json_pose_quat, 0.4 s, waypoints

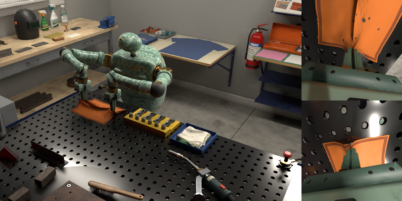R 487 -162 55, 4 0 -100, -100 1 -4, 2. L 477 83 54, 4 0 -100, -100 -2 -4, 5. Base. Camera 1786 1235 1026, -74 -49 -47, -56 83 1
{"right": {"position": [0.487, -0.162, 0.055], "rotation": [0.015, -0.705, 0.709, -0.014], "gripper": 0.002}, "left": {"position": [0.477, 0.083, 0.054], "rotation": [0.014, -0.712, 0.701, -0.017], "gripper": 0.005}, "base": [0.000, 0.000, 0.000]}

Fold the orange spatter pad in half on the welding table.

{"right": {"position": [0.488, -0.162, 0.064], "gripper": 0.000}, "left": {"position": [0.479, 0.082, 0.063], "rotation": [0.015, -0.711, 0.703, -0.018], "gripper": 0.007}}
